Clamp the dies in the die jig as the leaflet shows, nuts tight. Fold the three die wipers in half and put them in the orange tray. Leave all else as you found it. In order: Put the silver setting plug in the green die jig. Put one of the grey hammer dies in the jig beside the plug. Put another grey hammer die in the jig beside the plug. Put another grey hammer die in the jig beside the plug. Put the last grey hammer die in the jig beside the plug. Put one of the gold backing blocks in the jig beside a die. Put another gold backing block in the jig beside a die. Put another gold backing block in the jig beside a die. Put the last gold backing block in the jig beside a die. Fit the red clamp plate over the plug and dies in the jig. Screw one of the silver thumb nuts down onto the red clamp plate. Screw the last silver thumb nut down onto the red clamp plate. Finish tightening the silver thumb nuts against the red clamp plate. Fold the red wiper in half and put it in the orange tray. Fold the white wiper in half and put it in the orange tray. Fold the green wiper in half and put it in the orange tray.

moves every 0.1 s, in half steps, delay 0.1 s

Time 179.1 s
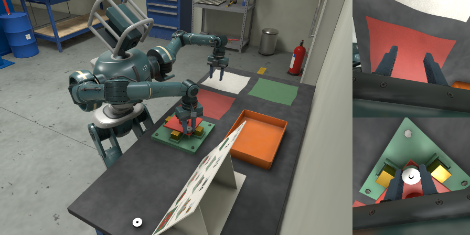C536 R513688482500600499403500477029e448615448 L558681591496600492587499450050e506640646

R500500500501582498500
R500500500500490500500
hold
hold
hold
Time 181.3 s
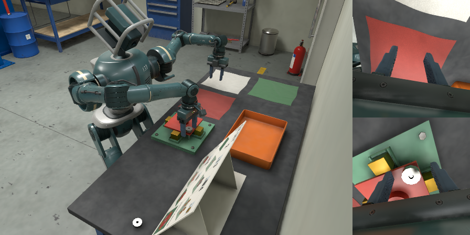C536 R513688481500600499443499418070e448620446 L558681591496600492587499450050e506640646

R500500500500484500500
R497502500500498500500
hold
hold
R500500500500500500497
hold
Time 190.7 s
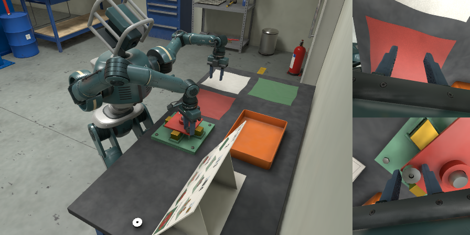C536 R513689482500600499450500587048e449603459 L558681591496600492587499450050e506640646

hold
hold
hold
hold
hold
R500500500500474500500
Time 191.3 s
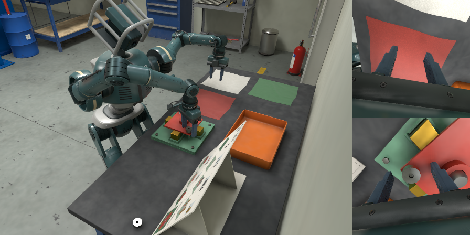C536 R513688482500600499450500587070e449603459 L558681591496600492587499450050e506640646

R500502500499426502500
R500502500499390502500
R501502498498378503500
R500502497498376503500
R500502497498376503500
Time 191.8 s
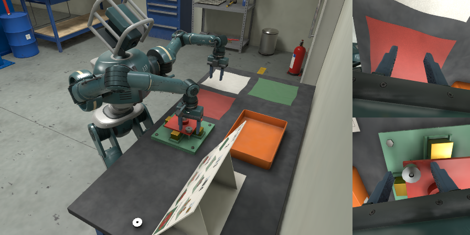C536 R513688482500600499403500526070e449608454 L558681591496600492587499450050e506640646

R501502496499376502500
R500500497500378503500
R500500500500376503500
R496500505499374504500
R498502503499376502500
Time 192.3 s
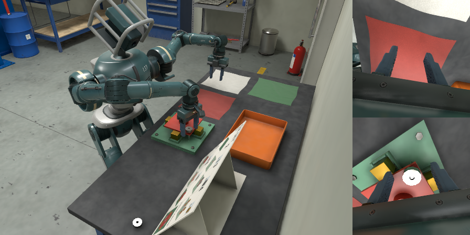C536 R513688481500600499444499417070e449618448 L558681591496600492587499450050e506640646

R499502502499376502500
R497502500499376502500
R499500502498376503500
R500500500498402503500
R500500500499450502500
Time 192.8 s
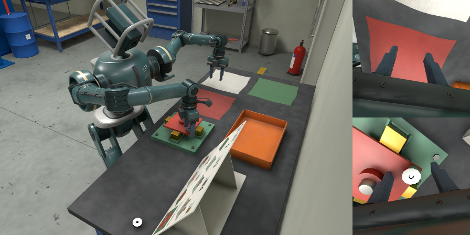C536 R513688482501600499539498408070e449623445 L558681591496600492587499450050e506640646

hold
hold
hold
hold
R500500500500500500497
hold
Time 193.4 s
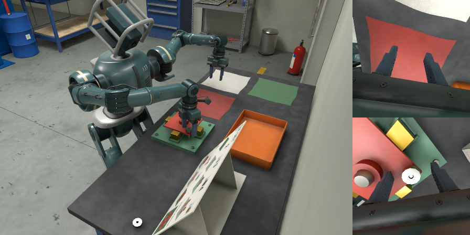C536 R513688481501600499550498413067e449624445 L558681591496600492587499450050e506640646

R500500500500500500497
hold
R502500501500500500497
hold
R500500500500500500497
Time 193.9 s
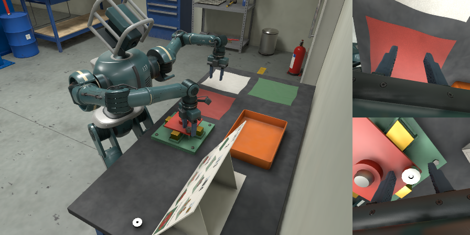C536 R513688481500600498550498413061e449624445 L558681591496600492587499450050e506640646

hold
R500500500500500500497
hold
R500500500500500500497
hold
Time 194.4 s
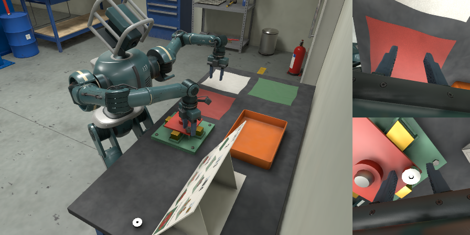C536 R513688481500600498550498413052e449624445 L558681591496600492587499450050e506640646

R500500500500500500497
hold
R500500500500500500497
hold
R500500500500500500497
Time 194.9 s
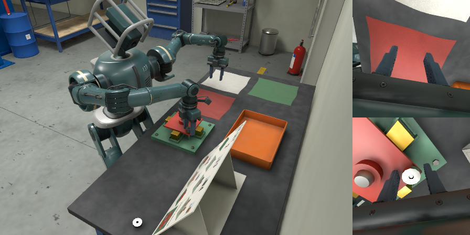C536 R513688481500600498550498413046e449624445 L558681591496600492587499450050e506640646

hold
R500500500500500500497
hold
R500500500500500500497
hold
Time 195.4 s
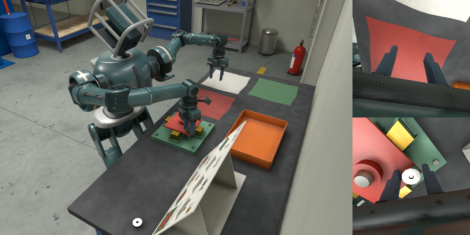C536 R513688481500600498550498413037e449624445 L558681591496600492587499450050e506640646

R500500500500500500497
hold
R500500500500500500497
hold
R500500500500500500497
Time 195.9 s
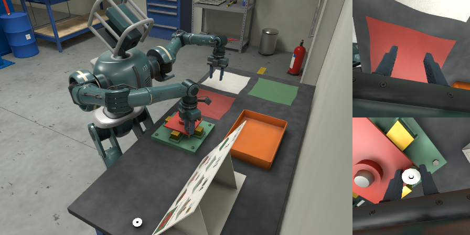C536 R513688481500600498550498413031e449624445 L558681591496600492587499450050e506640646

hold
R500500500500500500497
hold
R500500500500500500497
R500500500500500500497
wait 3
R500500500500518500500
R500500500501548498500
R500500500501568498500
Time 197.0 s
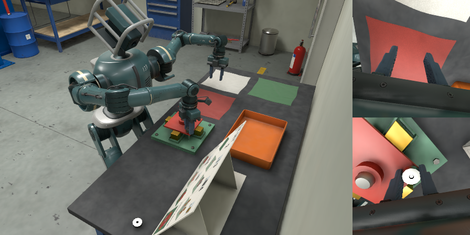C536 R513688482500600499542499409029e449624445 L558681591496600492587499450050e506640646

R500500500501574498500
R500500500498576499500
R500500500500576497500
R500500500501578498500
R499500502501572498500
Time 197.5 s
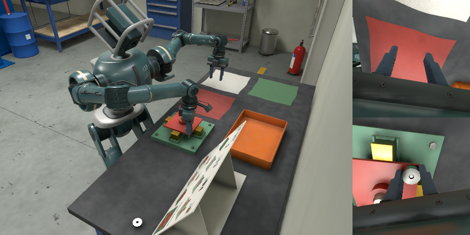C536 R513688481500600499468499405029e449620446 L558681591496600492587499450050e506640646

R499500502500546500500
hold
hold
R499500502500500500497
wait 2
R499500502500498500540e502508497
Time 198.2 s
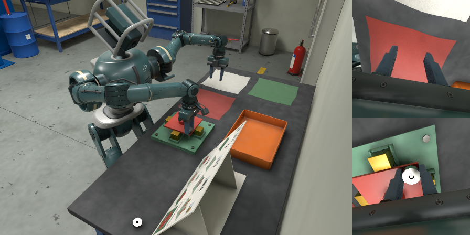C536 R513688481500600499449499414029e449619446 L558681591496600492587499450050e506640646

R499500502500498500540e502508497
R499500502500498500539e501504498
hold
hold
hold
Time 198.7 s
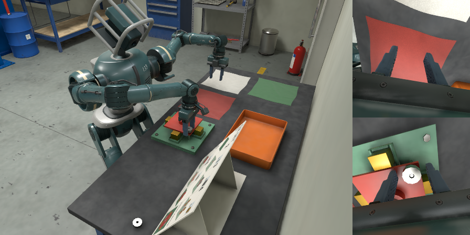C536 R513688482500600499450499414058e449620446 L558681591496600492587499450050e506640646

hold
hold
hold
R501500498500500500497
hold
R500500500500500500497
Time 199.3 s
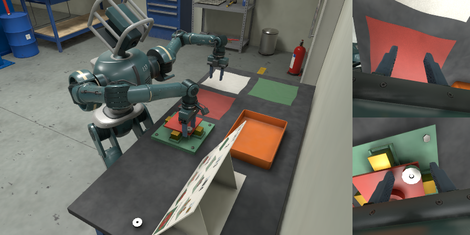C536 R513688481500600499450499414067e449620446 L558681591496600492587499450050e506640646

hold
R500500500500500500497
hold
R500500500500500500497
hold
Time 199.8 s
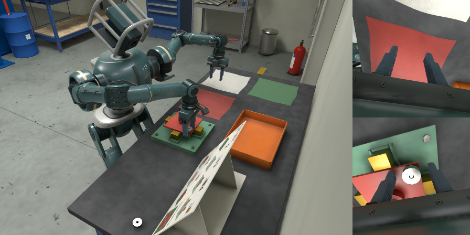C536 R513688481500600499450499414058e449620446 L558681591496600492587499450050e506640646

R500500500500500500497
hold
R500500500500500500497
hold
R500500500500500500497
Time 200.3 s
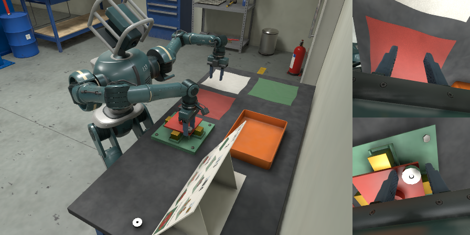C536 R513688481500600499450499414052e449620446 L558681591496600492587499450050e506640646

hold
R500500500500500500497
hold
R500500500500500500497
hold
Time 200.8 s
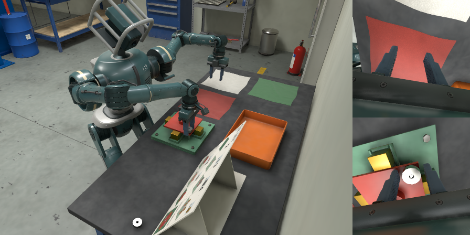C536 R513688481500600499450499414043e449620446 L558681591496600492587499450050e506640646

R500500500500500500497
hold
R500500500500500500497
hold
R500500500500500500497
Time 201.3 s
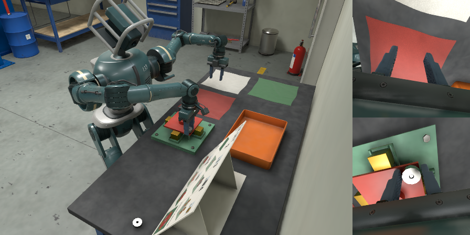C536 R513688481500600499450499414037e449620446 L558681591496600492587499450050e506640646

hold
R500500500500500500497
hold
R500500500500500500497
hold
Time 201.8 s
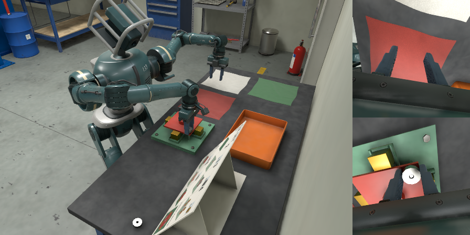C536 R513688481500600499450499414030e449620446 L558681591496600492587499450050e506640646

R499500502500500500497
hold
R500500500500500500497
R500500500500500500497
hold
hold
R500500500500500500497
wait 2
R500500500500506500500
R500500500500520500500
R500500500500528500500
R500500500500532500500
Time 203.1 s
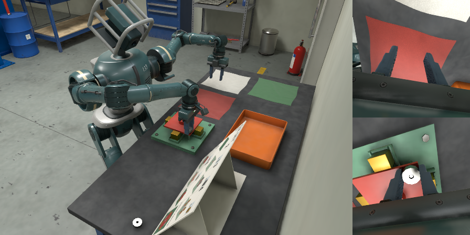C536 R513688481500600499442499419029e449620446 L558681591496600492587499450050e506640646

R502500501500532500500
R502500501501532498500
R502500501501532498500
R500500500500532500500
R500500500500532500500
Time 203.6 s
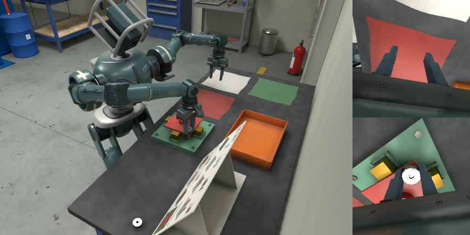C536 R513688481500600499423499436029e449619447 L558681591496600492587499450050e506640646

R500500500500532500500
R500500500500532497500
R500500500500532497500
R500500500501532498500
R500500500500530500500
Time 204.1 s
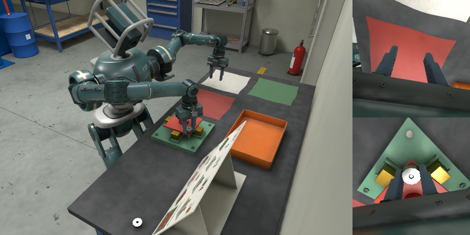C536 R513688481500600498407500464029e449617448 L558681591496600492587499450050e506640646

R500500500500530500500
R500500500501532498500
R502500501501532498500
R500498500500532500500
R502498501500524500500
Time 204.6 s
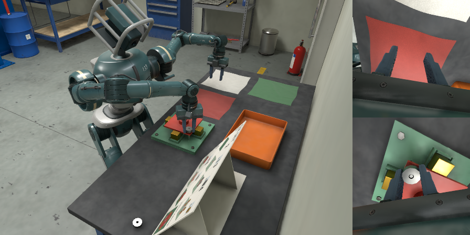C536 R513688481500600499400500492029e449615449 L558681591496600492587499450050e506640646

R502498501500512500500
hold
hold
R502498501501506498500
R500498500500532497500
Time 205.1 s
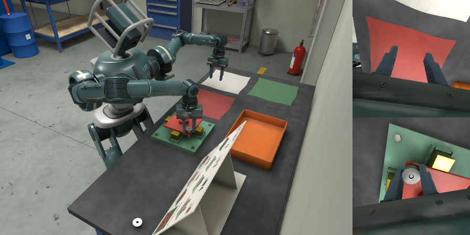C536 R513688481500600499400500501029e449615449 L558681591496600492587499450050e506640646

R500498500500560497500
R500498500500576497500
R502498501501580498500
R502498501500580497500
R502498501500574497500
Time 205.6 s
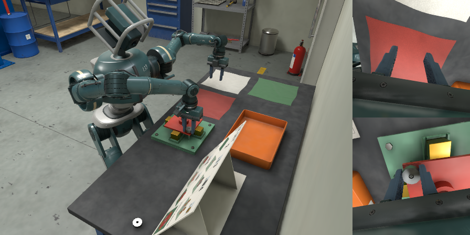C536 R513688482499600499417500556029e449610452 L558681591496600492587499450050e506640646

R502498501500548497500
hold
hold
hold
R500500500500500500516
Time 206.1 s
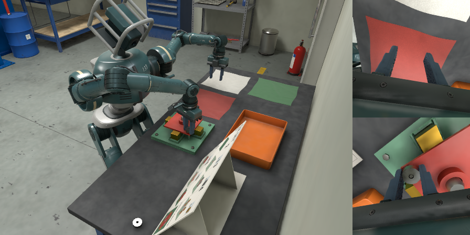C536 R513688482499600498436501577029e449609453 L558681591496600492587499450050e506640646

hold
hold
hold
hold
hold
R500500500500472500500
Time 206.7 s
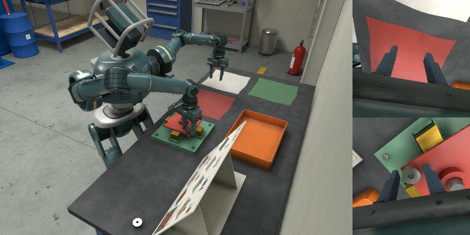C536 R513688482499600498436501577045e449609453 L558681591496600492587499450050e506640646

R500500500499426502500
R500500500499390504500
R500502500499378504500
R502502501499376502500
R500500500499378502500
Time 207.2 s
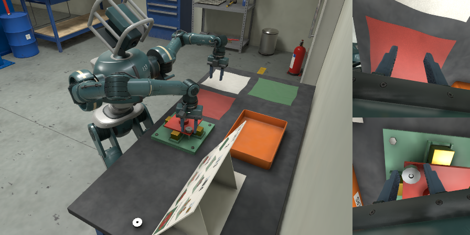C536 R513688482499600498400499509045e449614450 L558681591496600492587499450050e506640646

R500500500498376503500
R500502500498376503500
R502502501499376504500
R500502500499378504500
R499502502499376504500
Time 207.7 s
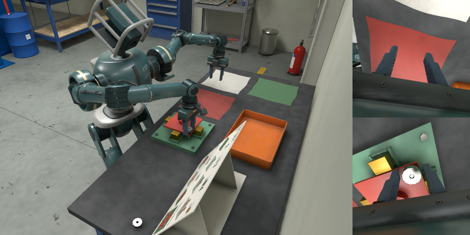C536 R513688482500600498449498414045e449620446 L558681591496600492587499450050e506640646

R499502502500376503500
R497502500499376502500
R497502500499376502500
R498502499498404503500
R500502497499452502500
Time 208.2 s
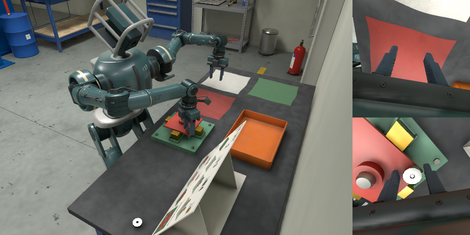C536 R513688482501600499559498419045e449627443 L558681591496600492587499450050e506640646

R501502498500486500500
hold
hold
hold
R500500497500502500497
hold
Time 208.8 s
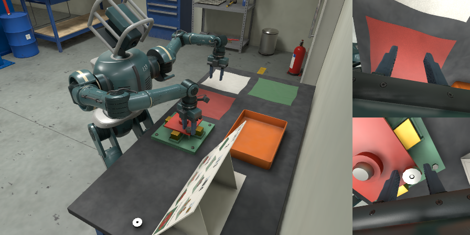C536 R513688482501600499564499423042e449627443 L558681591496600492587499450050e506640646

R501500498498500499497
hold
R500500500500500500497
hold
R500500500500502500497
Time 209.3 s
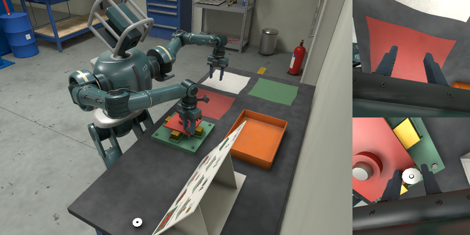C536 R513688481501600499564498423037e449627443 L558681591496600492587499450050e506640646

hold
R500500500500500500497
hold
R500500500500500500497
hold
R500500500500500500497
R500500500500500500497
R500500500500500500497
R500500500500500500497
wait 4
R500500500500516500500
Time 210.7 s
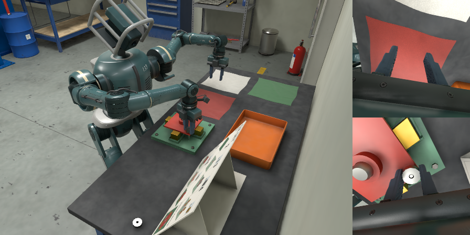C536 R513688481501600499564498423029e449627443 L558681591496600492587499450050e506640646

R500500500500548500500
R500500500500570497500
R500500500500578497497
R499500502500578497500
R499500502500578497500
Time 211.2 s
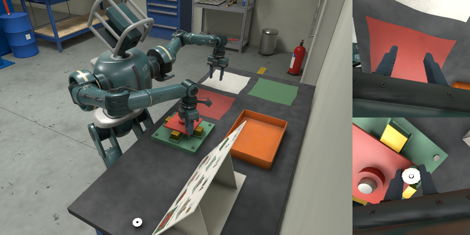C536 R513688481501600498525498403029e449626444 L558681591496600492587499450050e506640646

R499500502500578497500
R499500502501580498500
R500500500501578498500
R500500500500578500500
R500500500498578499500
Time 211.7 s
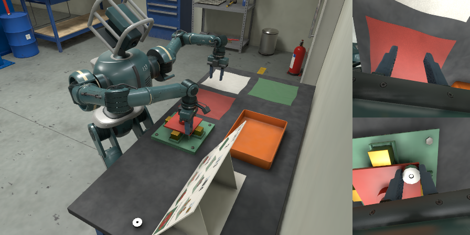C536 R513688481501600498449499414029e449622445 L558681591496600492587499450050e506640646

R500500500500580497500
R500500500501578498500
R500500500501578498500
R500500500501580498500
R500500500500580497500
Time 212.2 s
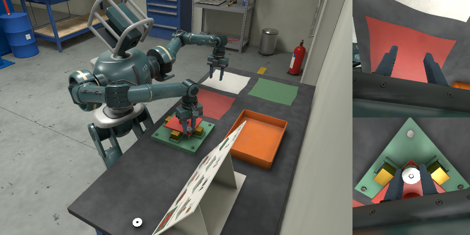C536 R513688481500600498408499461029e449620446 L558681591496600492587499450050e506640646

R500500500500578497500
R500500500500578497500
R500500500501578498500
R500500500501574498500
R500500500500548497500
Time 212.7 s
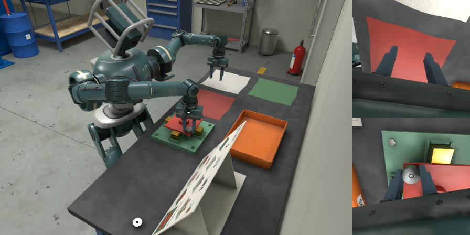C536 R513688481499600498407499538029e449616449 L558681591496600492587499450050e506640646

hold
hold
hold
R500500500501500498516e500516490
hold
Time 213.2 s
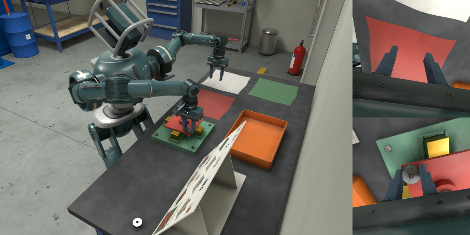C536 R513688482499600498414500551029e449615449 L558681591496600492587499450050e506640646

hold
R502500501498500499500
hold
R500500500
hold
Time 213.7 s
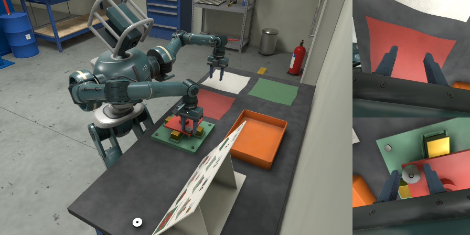C536 R513688482500600498414501551045e449617448 L558681591496600492587499450050e506640646

hold
R500500500500500500497
hold
R500500500500500500497
R500500500500500500497
hold
R500500500500500500497
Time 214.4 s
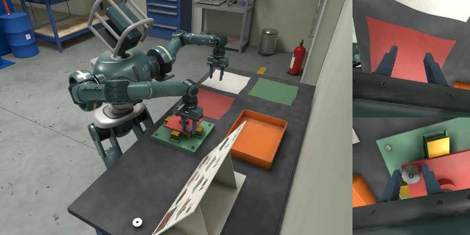C536 R513688482500600498414501551039e449617448 L558681591496600492587499450050e506640646

hold
R500500500500500500497
hold
R500500500500500500497
hold
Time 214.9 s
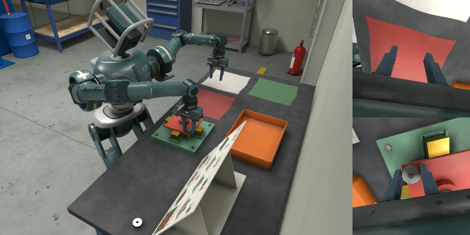C536 R513688482500600498414501551030e449617448 L558681591496600492587499450050e506640646

R500500500500500500497
hold
R500500500500500500497
R500500500500500500497
R500500500500500500497
hold
hold
R500500500500500500516
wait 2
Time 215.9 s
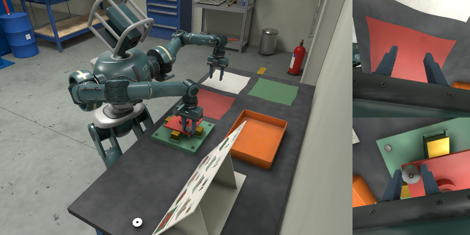C536 R513688482499600498414500551044e449617448 L558681591496600492587499450050e506640646

hold
hold
hold
R500500500500474500500
R500500500500426503500
R500500500500390503500
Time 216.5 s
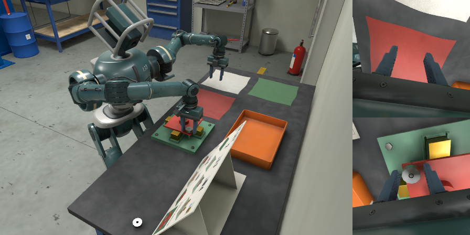C536 R513688482499600498404500529045e449618447 L558681591496600492587499450050e506640646

R500500500500378503500
R500500500499376504500
R500500500499376504500
R500500500500376503500
R498502499500378503500
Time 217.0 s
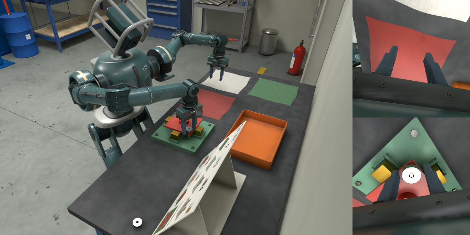C536 R513688481499600498432498427045e449624445 L558681591496600492587499450050e506640646

R500500500500376503500
R500500503500376503500
R499500502500376503500
R500502500500376503500
R500500500499376504500
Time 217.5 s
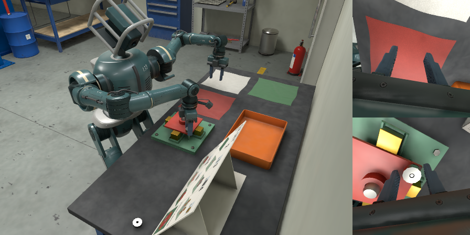C536 R513688482499600498537499407045e450629443 L558681591496600492587499450050e506640646

R500500500499378504500
R500500500500404503500
R500502500500450500500
R500502500500486500500
R500500500
